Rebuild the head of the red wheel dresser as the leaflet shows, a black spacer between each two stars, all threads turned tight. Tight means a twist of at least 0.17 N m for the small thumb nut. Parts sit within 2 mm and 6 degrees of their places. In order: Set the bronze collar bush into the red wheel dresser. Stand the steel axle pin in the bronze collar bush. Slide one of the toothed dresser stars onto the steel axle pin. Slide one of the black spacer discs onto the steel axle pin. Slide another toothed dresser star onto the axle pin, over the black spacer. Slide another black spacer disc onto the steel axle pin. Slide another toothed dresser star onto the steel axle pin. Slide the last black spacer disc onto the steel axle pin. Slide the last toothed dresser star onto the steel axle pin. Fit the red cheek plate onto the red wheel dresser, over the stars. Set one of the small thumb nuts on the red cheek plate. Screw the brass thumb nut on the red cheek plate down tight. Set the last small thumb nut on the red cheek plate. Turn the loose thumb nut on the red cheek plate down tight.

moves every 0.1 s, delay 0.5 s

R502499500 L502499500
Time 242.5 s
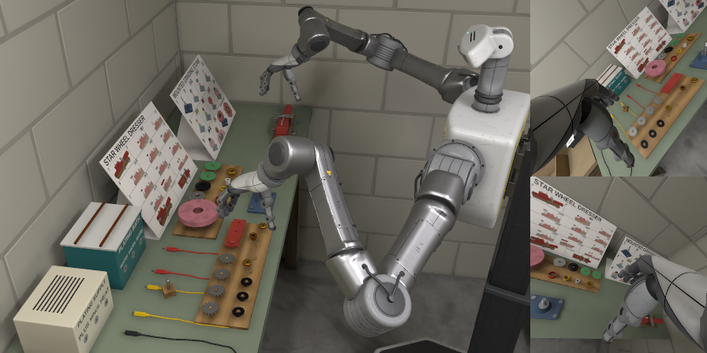C532 R513687671500600500413500549104t509490633i525612635m507613635r489613631e603665706 L492696517501600500587500451104t509510633i525388635m507387635r489387631e555697445

hold
Rr500489501
Rr499455493
Ri501500500r499437468
Rr500446443
Rr501475449
Rr501495472
Rr501500492
Rt500502501i500499500
R502492501t501506501i500496501m500496500r500500499 L504494504
R502481501t501509501i500493500m500493500 L507488510
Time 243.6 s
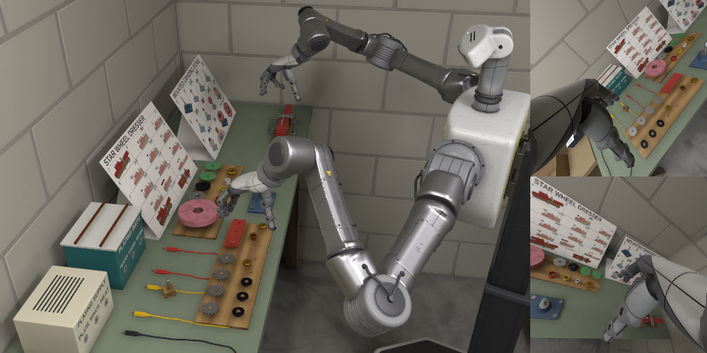C532 R513686670500600500413500549104t509490633i526612635m507613635r488548600e603665706 L492696517501600500587500451104t509510633i525388635m507387635r489387631e555697445

R502475501t502510500i500491500m500490500 L511479517
R502475500t501507500i500490500m500489500 L516472524
R502482500i500490500m500489500 L518467528
Rt500502499i500489500m500489500 L517468528
Rt501505500i500489500m500489500 L515472523
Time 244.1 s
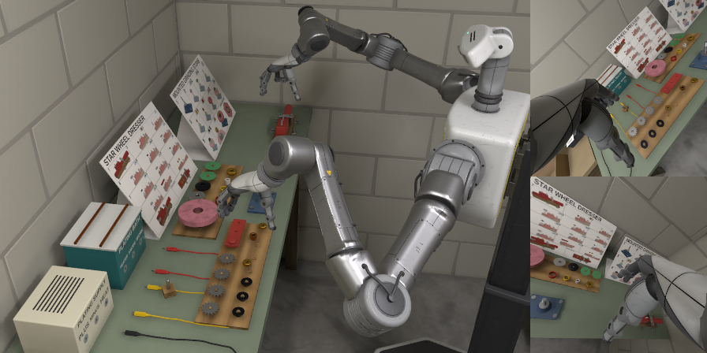C532 R513685671500600500413500549104t509492633i526610635m507612635r489543572e603664706 L492695518501600500587500451104t509510633i525388635m507387635r489387631e555696445

Rt501509500i500489500m500489500 L511480517
Rt502510500i500489500m500489500 L507488509
Rt502510500i500489500m500489500 L504494503
Rt502510500i500495500m500490500
Rt502510500i500495500m500495500
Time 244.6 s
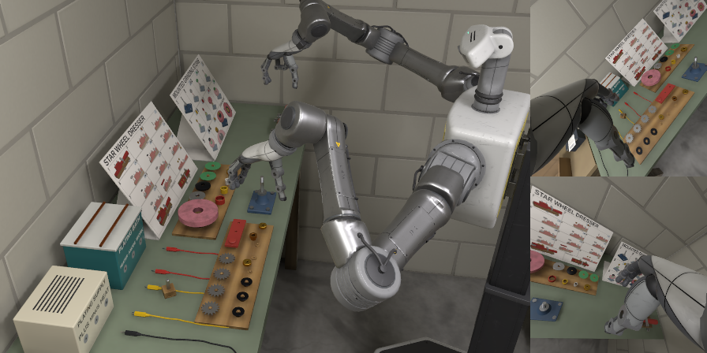C532 R513676670500600500413500549077t511502634i526594636m506595635r489543572e602658704 L499681530500600499588499452104t509510633i525388635m507387635r489387631e548678448

R502499501t502510500i500496500m500497500
Rt500503499i500495499m500497499
Rt501516497i499490498m500490497r500500497
R503498502t500501500i500501500m501500500r501500500 L503498501
Rt500501500i500501500m500501500 L504498501
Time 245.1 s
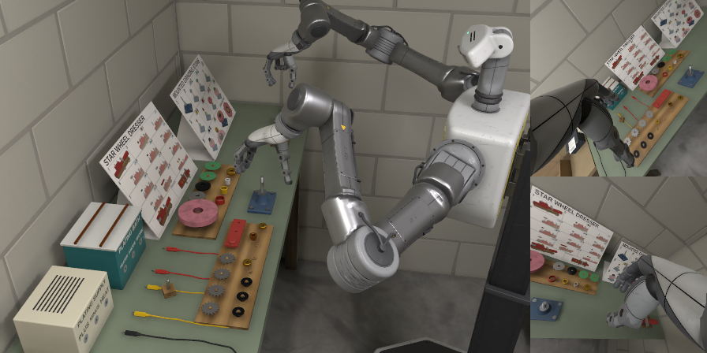C532 R513676670500600500413500549046t513516634i526578636m506578635r489543572e602658704 L501676535501600500588500452104t509510633i525388635m507387635r489387631e546670449

R503499501t499496502i500505501m500505502
Rt500499501
hold
R502499500r499500500
B500501506
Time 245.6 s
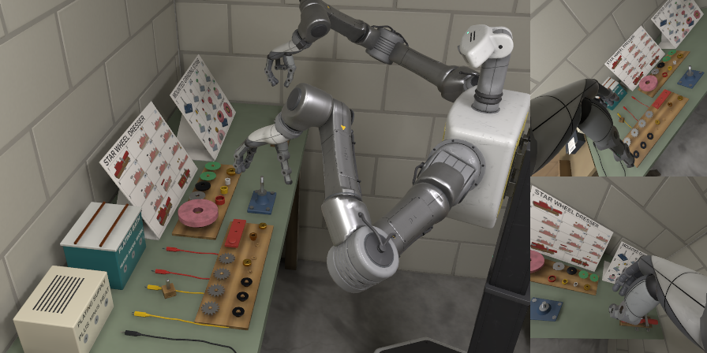C532 R513676671500600500413500549023t515531633i525570634m507570634r489543570e602658704 L501676535501600500587500452104t509510633i525388635m507387635r489387631e546670449

B500504518
B499508532
B498512545
B498515556
B498516565
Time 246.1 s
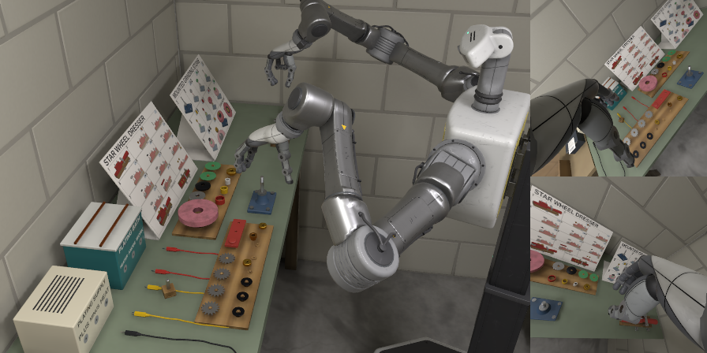C532 R513676671500600500413500549032t515527634i525575635m507575636r489543571e602658705 L502676535501600500588500452104t509510633i525388635m507387635r489387631e546670449

B498517571
B497518573
B497519573
B498517569
B498515562
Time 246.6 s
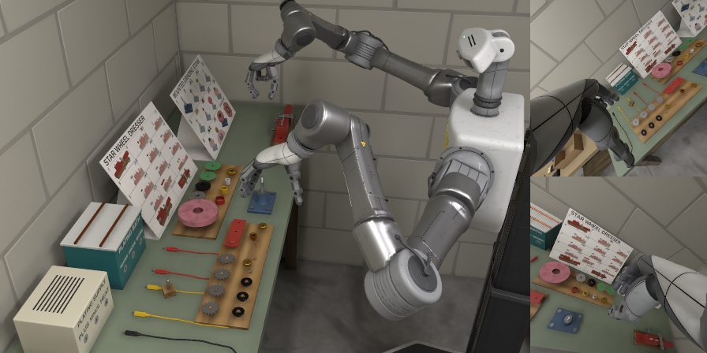C532 R497676643500600500406500534032t515527634i525575635m507575636r489543571e583658692 L507675507501600500594500466104t509510633i525388635m507387635r489387631e561670431

B498513551
B499510539
B500506526
hold
hold
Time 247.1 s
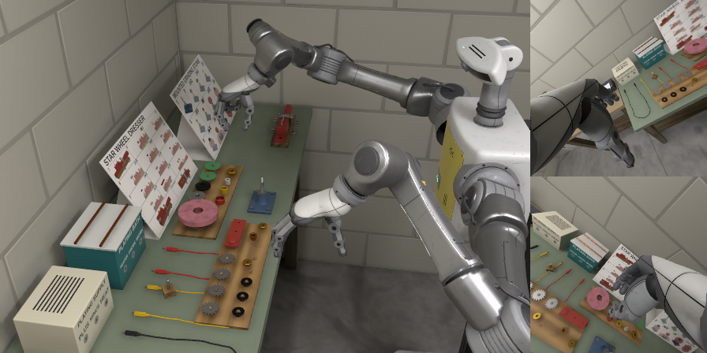C532 R479675590500600500400500509032t515527634i525575635m507575636r489543571e549658660 L525676461500600501600500492104t509510633i525388635m506387635r489387631e597670403

hold
hold
hold
hold
hold
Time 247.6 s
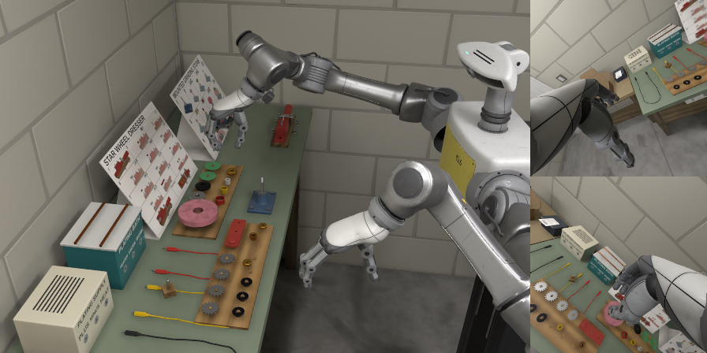C532 R476676569500600500400500498032t515527634i525575635m507575636r489543571e537658643 L535676446500600501600500502104t509510633i525388635m507387635r489387631e617670393

hold
hold
R502500502 L502500501
R502504501e499506498 L502505500e499505500
R501511500e499512498 L502511501e499510500
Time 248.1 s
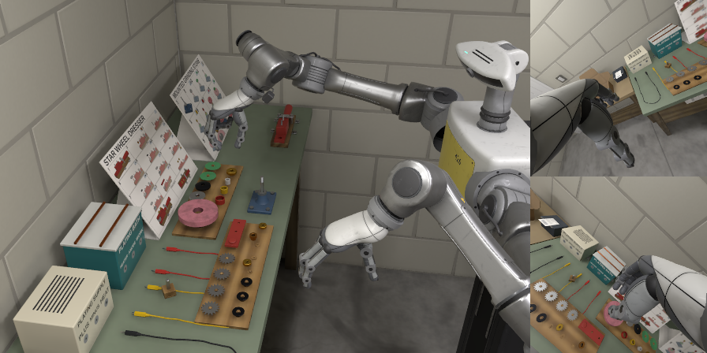C532 R476676569500600500400500498032t515527634i525575635m507575636r489543571e536658643 L535676446500600501600500502104t509510633i525388635m507387635r489387631e617670393

R501517500e499518498 L501516501e499515500
R501521501e499521499 L501520501e500519501
R501524502e500523500 L501524501e500523500
R501523502e500523499 L502523502e499523500
R502522501e499524499 L502522501e500522501
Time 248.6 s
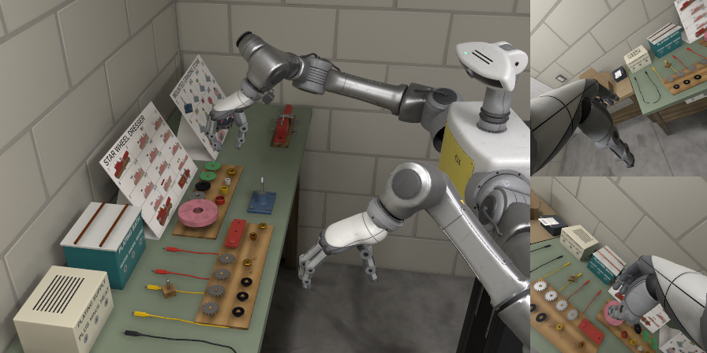C532 R477677569500600500400500499032t515527634i525575635m507575636r489543571e537659643 L535677446500600500600500502104t509510633i525388635m507387635r489387631e617671393

R502519501e499522498 L502519501e499519500
R502518501e499521498 L501519501e499518500
R501518501e499520498 L501518501e499517500
R501518502e499519499 L502517501e500517501
R501517502e500518499 L502516501e499517500
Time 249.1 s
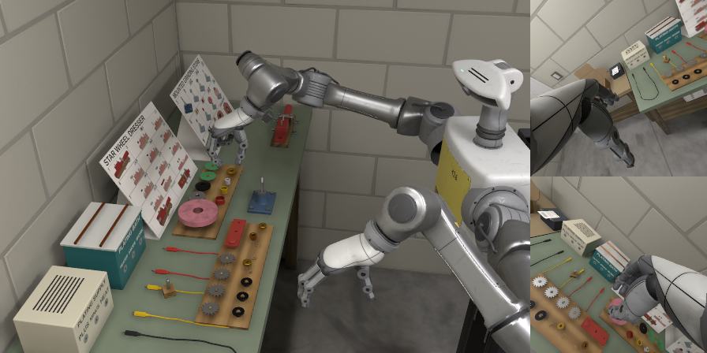C532 R476690569500600500400500498032t515527634i525575635m507575636r489543571e537670643 L535690446500600501600500502104t509510633i525388635m507387635r489387631e617683393

R502518501e499520498 L502518501e499518500
R501518501e499520498 L501518501e499517500
R501517501e499519498 L501517501e499516500
R501517501e499519499 L501517501e500517501
R502516501e499517499 L502515501e500516501
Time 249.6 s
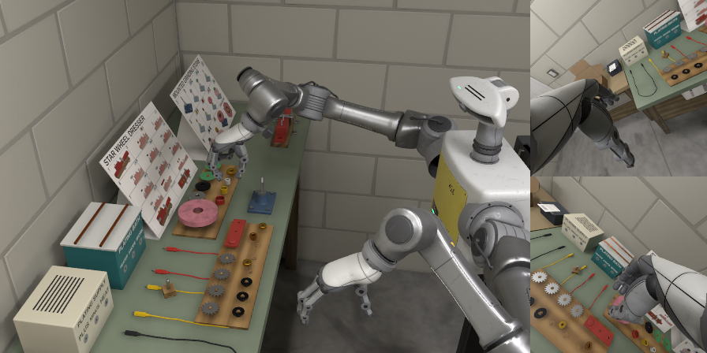C532 R476700569500600500400500498032t515527634i525575635m507575636r489543571e536681643 L535700446500600501600500502104t509510633i525388635m507387635r489387631e617693393

R502514501e500516499 L502514501e499514500
R501516501e500518498 L502516501e499516500
R501519501e499522498 L501519501e499519500
R501518501e499521499 L501518501e500518501
R501513501e499517498 L501513501e500513501
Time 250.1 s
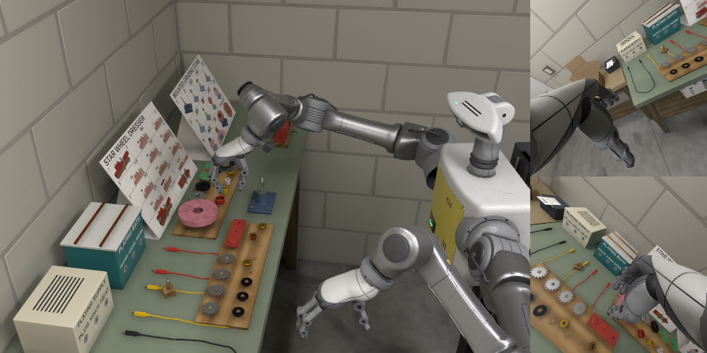C532 R476710569500600500400500498032t515527634i525575635m507575636r489543571e536691643 L535710446500600501600500502104t509510633i525388635m507387635r489387631e617703393

R502507502e500511498 L502506501e499507500
hold
hold
hold
hold
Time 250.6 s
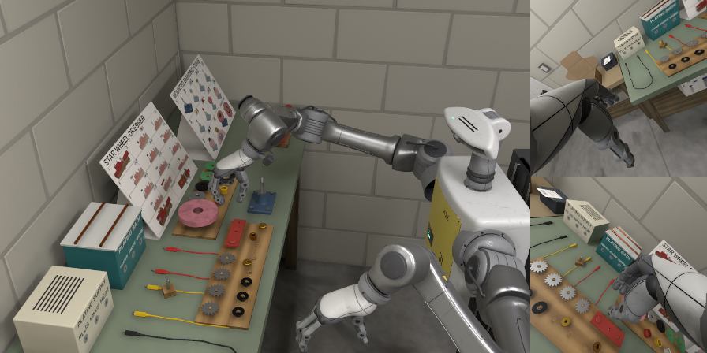C532 R476719569500600500400500498032t515527634i525575635m507575636r489543571e536700643 L535720446500600501600500502104t509510633i525388635m507387635r489387631e617713393

L501500501
R501500500
R502500499499500500500
R503500496497499499500e500500500
R505502491494498499500e501499502
R507502487491498498500e501501503
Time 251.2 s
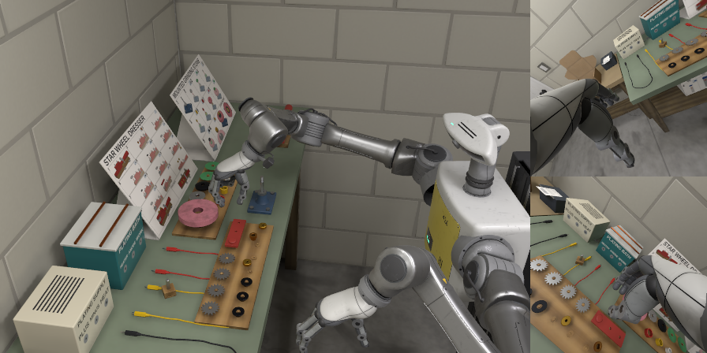C532 R477720569500600500400500499032t515527634i525575635m507575636r489543571e537703643 L535720446500600501600500502104t509510633i525388635m507387635r489387631e616715393

R510502483488498497500e502501505
R513502479485498495500e503498506
R516501475482499494500e503499506
R519499472478500492500e503499506
R521496470475500489500e504499508
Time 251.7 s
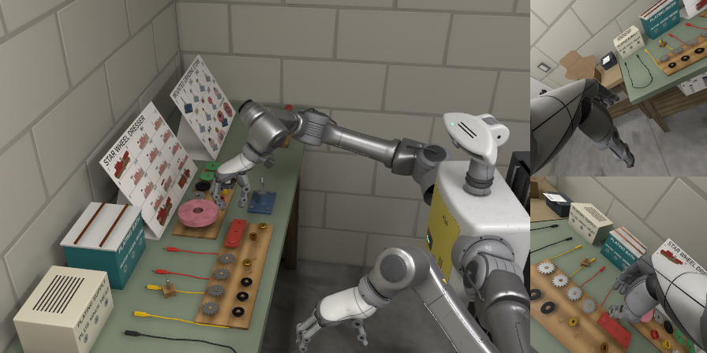C532 R478721566502600494400501497032t515527634i525575635m507575636r489543571e537702643 L535721446500600501600500502104t509510633i525388635m507387635r489387631e617715393

R523491471473502486500e505499510
R523486471470504482500e506498511
R522481472467507479500e506500511
R517474475465511475500e507501513
R510468481463514471500e507499512
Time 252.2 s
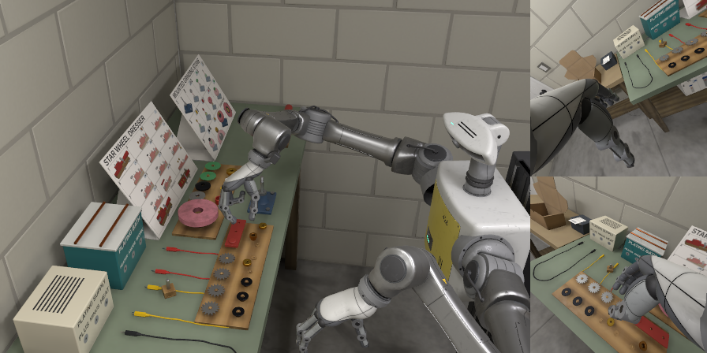C532 R486722551513592464401511493032t515527634i525575635m507575636r489543571e538701646 L535721446500600501600500502104t509510633i525388635m507387635r489387631e617715393

R500463489462517467500e509499515
R487463499461521463500e509499514
R477471506463524456500e507503512
R473487509466524445500e503508507
R470503511469523435500e500513504
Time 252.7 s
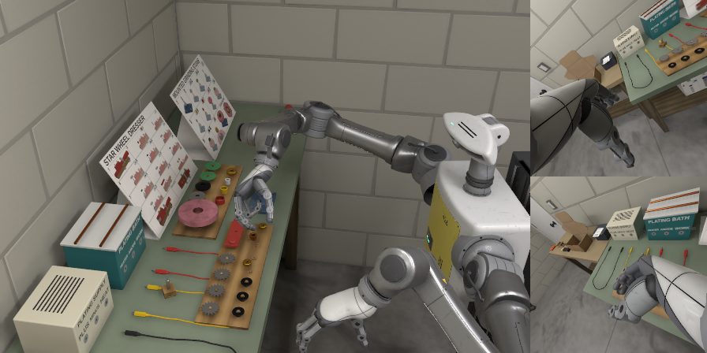C532 R497710534532548419410543490032t515527634i525575635m507575636r489543571e541699652 L535720446500600501600500502104t509510633i525388635m507387635r489387631e617715393

R468510514470521433500e499513502
R469502517469520436500e501509504
R472490521468519440500e503503505
R475487524468518442500e505500507
R477494525469518443500e505500507
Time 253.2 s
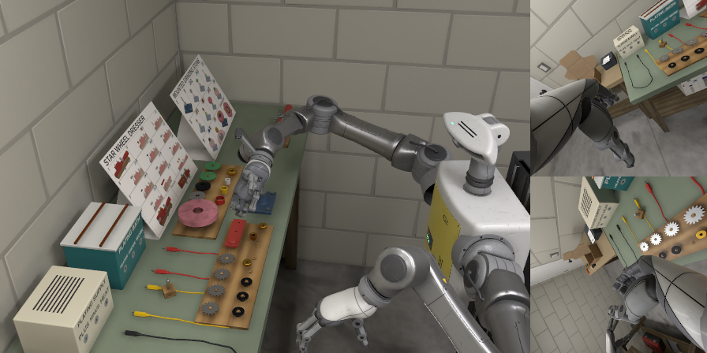C532 R486694533498472404464590474032t515527634i525575635m507575636r489543571e545698658 L535721446500600501600500502104t509510633i525388635m507387635r489387631e617715393

R479503526470517443500e505500507
R483513524471516442500
R489521522472515442500
R495525520474515443500
R500520522479516450500e508494508
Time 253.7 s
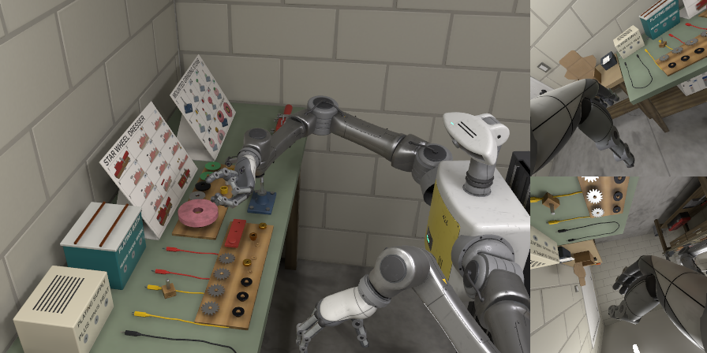C532 R466693545422477441546543422032t515527634i525575635m507575636r489543571e547700662 L535720446500600501600500502104t509510633i525388635m507387635r489387631e616715393

R505502530491519466500e513486511
R509492537504519477500e517477512
R511500535509516478500e515470506
R514518527507513475500e511472501
R516526522505511473500e508475498
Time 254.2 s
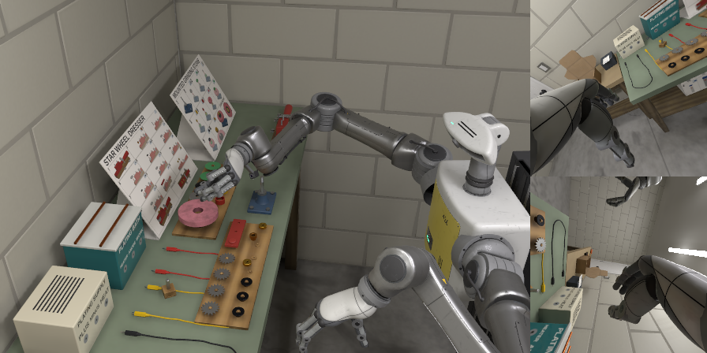C532 R459706556417539461525464410032t515527634i525575635m507575636r489543571e550699665 L535721446500600501600500502104t509510633i525388635m507387635r489387631e617715393

R520525520504509473500e507477497
R524521517504508475500e507480497
R527518516503507477500e506482497
R528515513503506478500e505485497
R527511511503505480500e504487497
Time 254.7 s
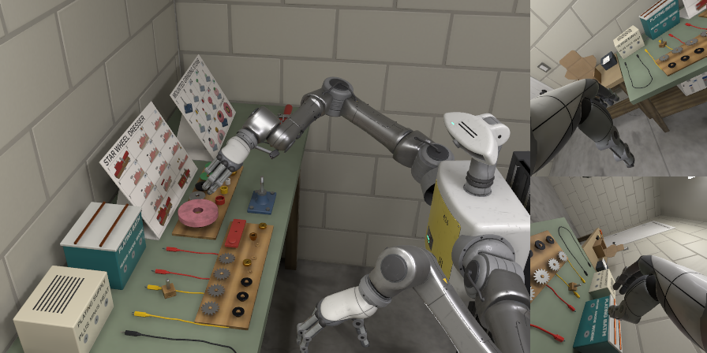C532 R465712573438577486480467408032t515527634i525575635m507575636r489543571e557688670 L535720446500600500600500502104t509510633i525388635m507387635r489387631e617715393

R525508509502504483500e504489497
R522506508501503486500e504490498
R519504506501502488500e502493498
R516502505501501491500e500495497
R512501503501501494500e501496498
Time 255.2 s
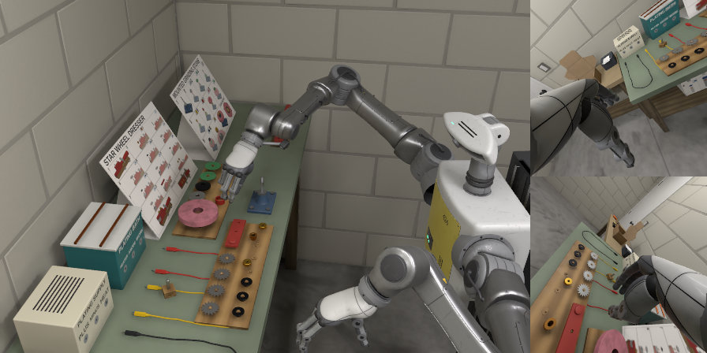C532 R479724582476597497457486411032t515527634i525575635m507575636r489543571e562678670 L535720446500600500600500502104t509510633i525388635m507387635r489387631e616715393

R508500502501500496500
R504500501500500498500
hold
hold
R501499501
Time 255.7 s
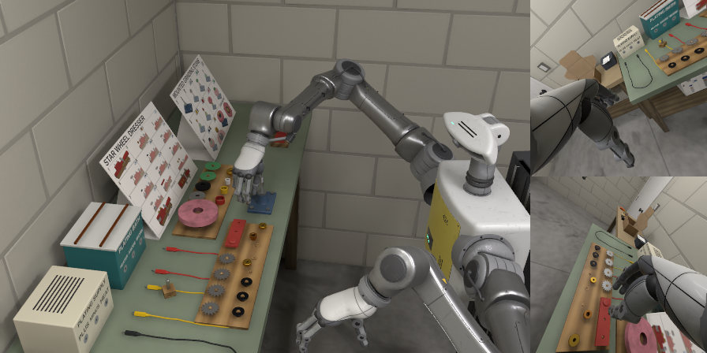C532 R490727586497600500451498413032t515527634i525575635m507575636r489543571e565673670 L535721446500600500600500502104t509510633i525388635m507387635r489387631e616715393

hold
hold
R501499500
hold
R501499500
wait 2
R501508500
R501517500
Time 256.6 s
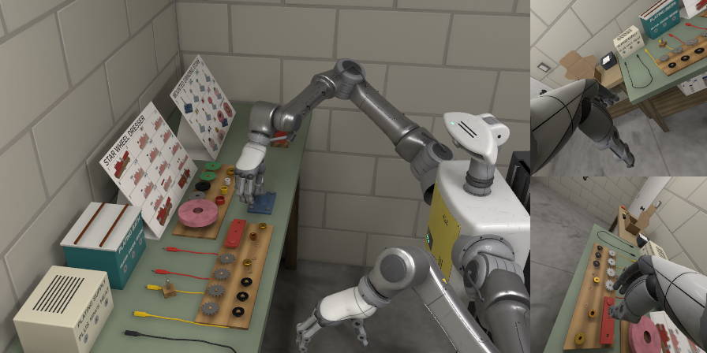C532 R491727586500600500451500413032t515527634i525575635m507575636r489543571e565673669 L535721446500600500600500502104t509510633i525388635m507387635r489387631e616715393

R501528501
R501535501500500500500e493511500
R502538501e493510499
R502535501
R502527501
R501518501
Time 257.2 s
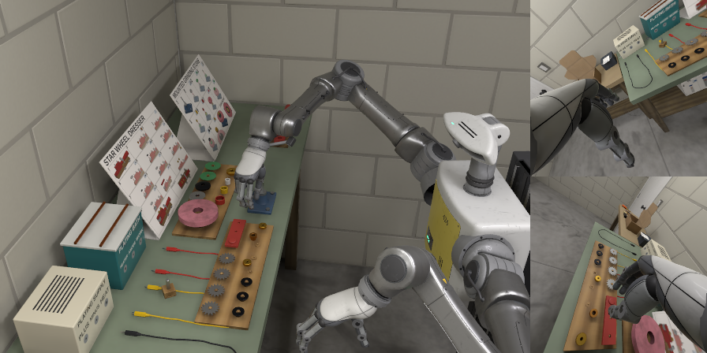C532 R491732585500600500451500413032t515527634i525575635m507575636r489543571e565674669 L535721446500600501600500502104t509510633i525388635m507387635r489387631e616715393

R501509501
hold
hold
hold
R500507502
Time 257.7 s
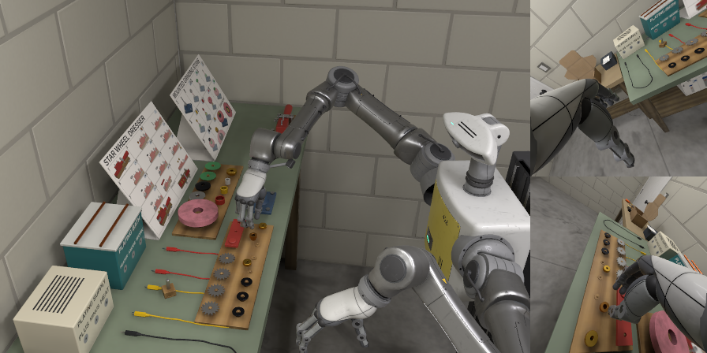C532 R491750585500600500451500413032t515527634i525575635m507575636r489543571e562679670 L535720446500600501600500502104t509510633i525388635m507387635r489387631e616715393

R500515503
R500520504
R501521503
R501518502
R501512501
R501505501
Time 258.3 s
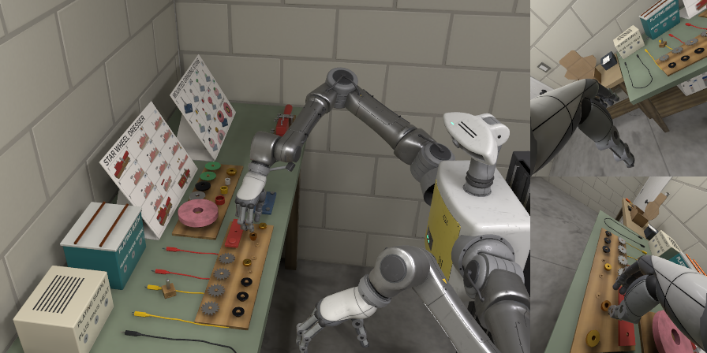C532 R491753586500600500451500413032t515527634i525575635m507575636r489543571e561681670 L535721446500600501600500502104t509510633i525388635m507387635r489387631e616715393

Re498498497
hold
Rt500503500i500499500m500498500
Rt501506500i500495500m500495500
Rm500495500
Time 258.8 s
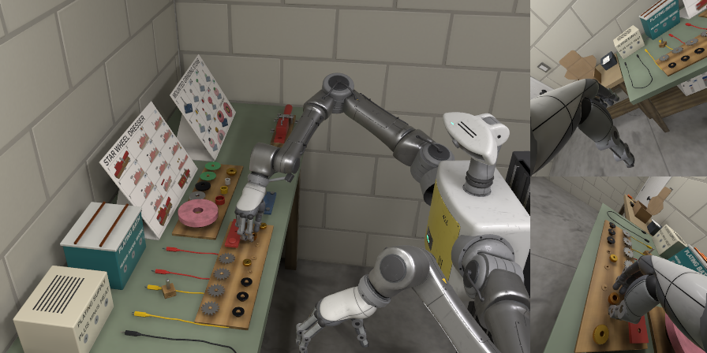C532 R491762587500600500451500413032t515527634i525575635m507575636r489543571e559686670 L535720446500600500600500502104t509510633i525388635m507387635r489387631e616715393

Rt501505500i500495500m500494500
Rt501505500i500495500m500494500
Ri500495500m500494500
Rt500500499i501500500m500494500
Rt500504499i500498499m500498499
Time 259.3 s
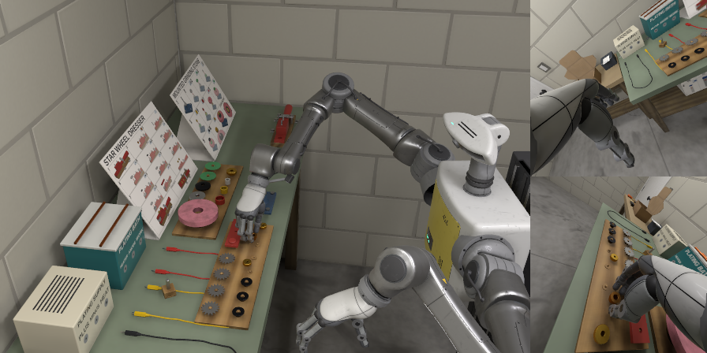C532 R491763587500600500451500413028t515529634i525573635m507573636r489543571e559685670 L535721446500600501600500502104t509510633i525388635m507387635r489387631e616715393

Rt501509497i499496498m500498498r500500498
Rt501511497r500500497
Rt501509498i499495499m500498499r500500497
Rt501508498r500500497
Rt500507499r500500497
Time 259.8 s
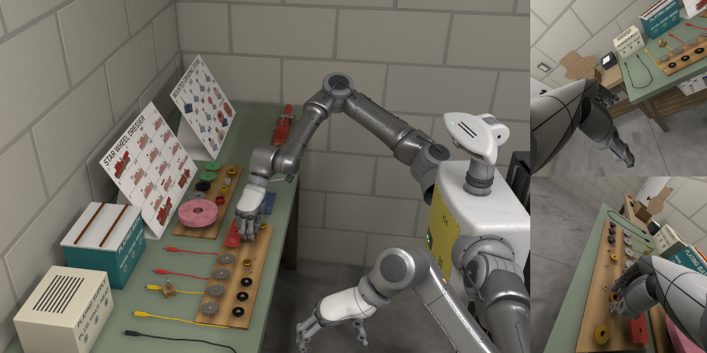C532 R491763587500600500451500413017t516533635i526568636m507565636r489543571e559685670 L535721446500600500600500502104t509510633i525388635m507387635r489387631e616715393

Rt500507498i499494498r500500497
Rt500507498r500501497
R502498501
R502490501t501508498r500501497
R501480503
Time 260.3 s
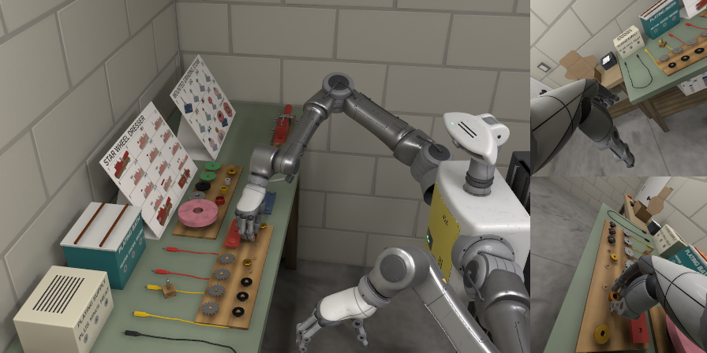C532 R491763587500600500451500413015t516536634i526569636m507564635r489543568e559685670 L535721446500600500600500502104t509510633i525388635m507387635r489387631e616715393

R502470509
R504463516t501509498r500501498
R505458523t501509498i499494499m500497499
R504457528t501511497i499493498e519488510
R503462535500502499500t501511497i499492498m500496498r500501499e520490511
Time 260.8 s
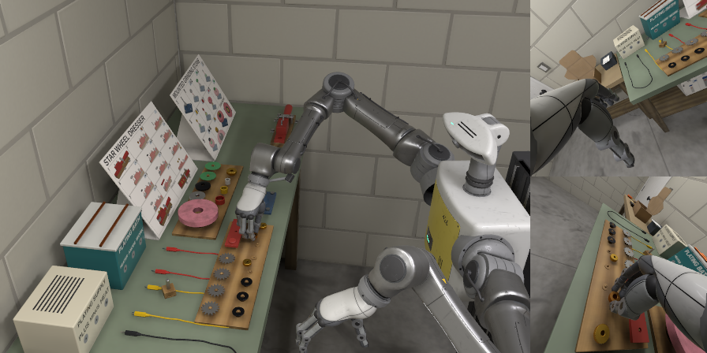C532 R491761587500600500451500413015t516535634i526568635m507564635r489545564e560684670 L535721446500600500600500502104t509510633i525388635m507387635r489387631e616715393

R502470541500504499500t501511497e521495513
R500480547500510500500t501511497e524498515
R499488550501515500500t501511497m500497499e525500515
R499495552501516499500t501511497e524502514
R499498553500515500500t501511497m500498499e522504513
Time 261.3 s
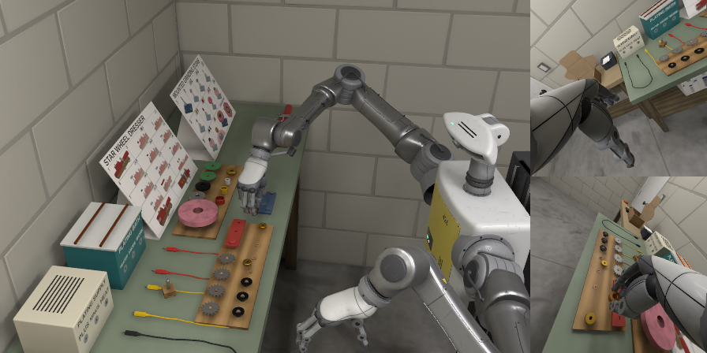C532 R492742596499600500451500413015t516536634i526568636m507564635r489546561e569679676 L535720446500600501600500502104t509510633i525388635m507387635r489387631e616715393

R499499554500515500500t501511497e522504512
R500499554501514500500t501511497
R501499554501514500500t501511497
R503499554501514500500t501511497
R505499553500514500500t501511497
